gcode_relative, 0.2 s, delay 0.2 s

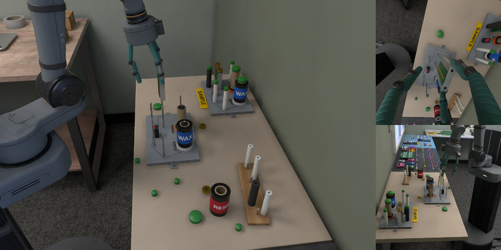R 517 23 220, 14 -10 -98, 89 44 8, 89. Base. Camera 11 -723 718, 52 58 -62, 75 -66 0

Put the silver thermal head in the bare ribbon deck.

G91 G1 X-0.3 Y-0.3 Z-3.1 A0.0 B0.0 C0.0 S77.6
